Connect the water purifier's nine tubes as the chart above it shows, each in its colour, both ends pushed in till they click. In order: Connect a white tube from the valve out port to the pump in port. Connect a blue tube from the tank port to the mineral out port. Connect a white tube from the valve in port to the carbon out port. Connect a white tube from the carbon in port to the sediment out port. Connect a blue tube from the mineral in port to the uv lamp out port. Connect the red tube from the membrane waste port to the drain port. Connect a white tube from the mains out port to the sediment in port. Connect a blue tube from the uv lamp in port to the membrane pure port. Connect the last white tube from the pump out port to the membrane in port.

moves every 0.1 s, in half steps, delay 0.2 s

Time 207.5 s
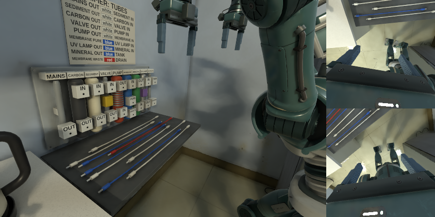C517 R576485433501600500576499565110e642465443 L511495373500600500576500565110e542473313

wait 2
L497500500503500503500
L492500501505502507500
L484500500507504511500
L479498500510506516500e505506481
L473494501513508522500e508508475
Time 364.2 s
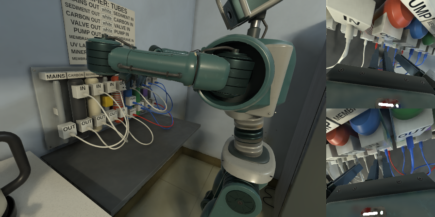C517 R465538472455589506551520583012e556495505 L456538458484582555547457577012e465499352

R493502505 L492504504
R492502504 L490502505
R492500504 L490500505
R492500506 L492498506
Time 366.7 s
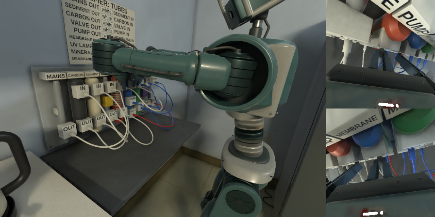C517 R459539476454588508551519584012e553497502 L450539462483582555547458578012e466500357

L503500500
hold
hold
hold
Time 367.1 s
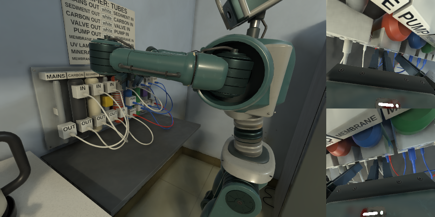C517 R459539476453588507551521584012e554497503 L450539462484582555547457577012e465499356

R501500498500500500500
hold
hold
hold
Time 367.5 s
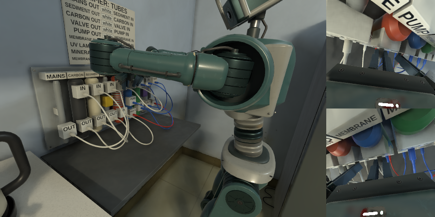C517 R459539476453588507551521584012e554497503 L450539462483582555547457577012e465499355

R500500500
hold
hold
hold
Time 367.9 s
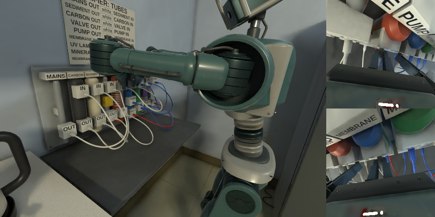C517 R459539476453588507551521584012e554497503 L450539462483581555547457577012e465499355

R500500500500500500512 L504500498498500499512
hold
hold
hold
R500500500500500500516 L497500500500500500516
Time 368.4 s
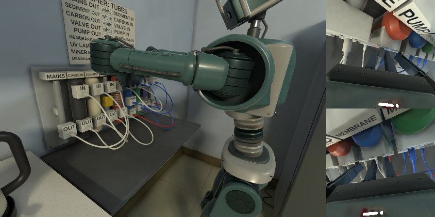C517 R459539476453588507551521584024e554497503 L451539462484582555546457578024e465499356

R504496498 L500496497
R511492496500500497500 L505492494
R521484491 L513484485
R531476485 L523478475
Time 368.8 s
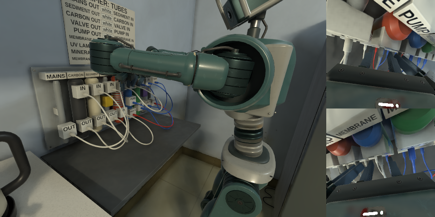C517 R460539475454588507551520584040e554497503 L451539461484582555546457578040e465499355

R546474476 L541476467
R561478465 L559480461
R573484454 L576484457
R582488446 L586490454
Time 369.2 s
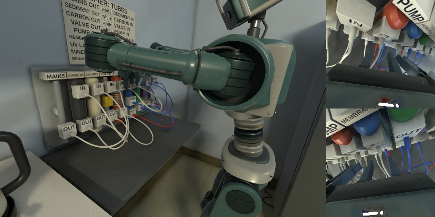C517 R468534471454589507551520584040e557494505 L458534455483582555546457578040e465497350

R585490446 L588492451
R586490447 L588492449
R589486457 L580486445
R590480471 L568478437e508476460
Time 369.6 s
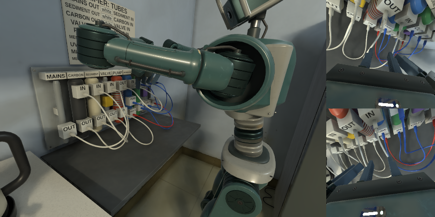C517 R486531460454588507551520584040e564491509 L476532445483582555546457577040e465494342

R585474483e545476515 L555474434
R579472493498500499500 L543472434
R561476499 L528476445
R540484502 L517484465
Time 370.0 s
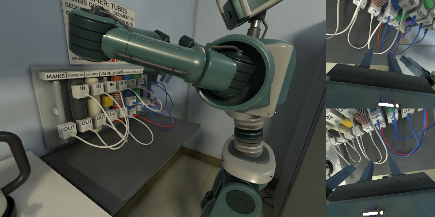C517 R505527454454588507551520584040e572487512 L490527431483581556546457577040e467490333

R520492501 L507492482
R507498501 L502496494
hold
R500500500
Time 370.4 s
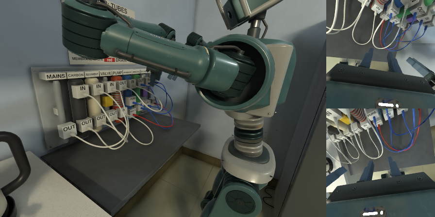C517 R513524455454589507551520583040e579486514 L493524424483582555546457577040e468488326

hold
hold
hold
hold
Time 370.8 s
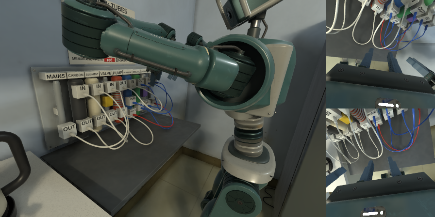C517 R513524455454589507551520583040e579486514 L493524424483582555546457577040e468488326

hold
hold
hold
hold
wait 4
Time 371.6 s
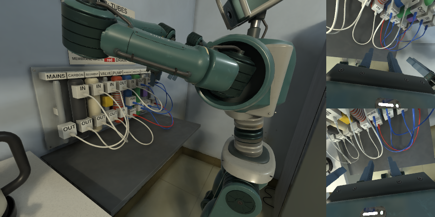C517 R513524455454589507551520583040e579486514 L493524424484582555546457578040e468488326

hold
hold
hold
hold
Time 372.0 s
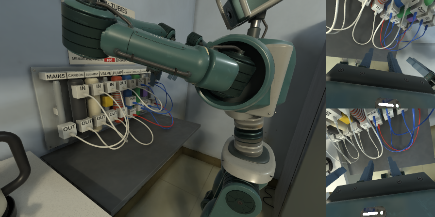C517 R513524455454589507551520583040e579486514 L493524424484582555546457577040e468488326

done
